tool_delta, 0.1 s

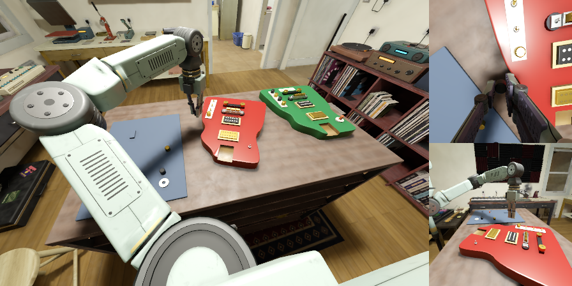R -80 362 512, 0 100 0, 94 0 -34, 17. Base. Head -14 48. Camera 466, 0 74 67, 100 0 0

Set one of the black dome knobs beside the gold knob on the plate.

R550515500500501500483 E500500
